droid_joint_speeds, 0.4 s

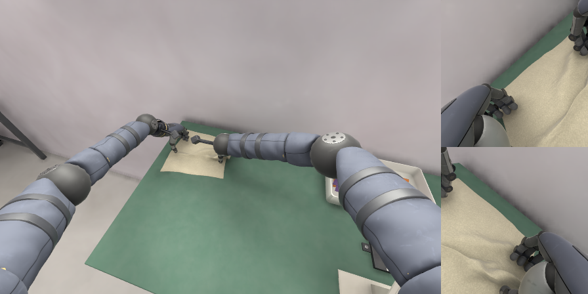R joints 73 5 -111 59 42 -54 96, 658 -8 15, 3 6 -100, 98 -21 2, 41, tips 16 20 124, 21 77 125, 4 76 125, -12 72 122, -28 74 109. L joints 59 21 -67 42 77 -39 -17, 717 175 24, 0 -7 -100, -88 47 -3, 61, tips 15 -9 124, 21 -85 125, 4 -85 125, -13 -86 122, -28 -88 109. Torso joints 801. Base. Head 0 48. Camera 128 0 661, 67 0 -74, 0 -100 0

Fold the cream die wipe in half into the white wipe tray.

[0.00, 0.00, 0.00, 0.00, 0.00, 0.00, 0.00, 0.58, 0.000, 0.000, 0.000, 0.000, 0.000, 0.000, 0.000, 0.000, 0.000, 0.000, 0.000, 0.000, 0.000, 0.000, 0.000, -0.02, 0.05, -0.01, 0.09, -0.04, 0.01, 0.07, 0.23, 0.000, 0.011, 0.000, 0.000, -0.013, 0.000, 0.000, -0.012, 0.000, 0.000, -0.013, 0.000, -0.001, -0.014, -0.006, 0.000, 0.000, 0.000, 0.000, 0.00, 0.00]
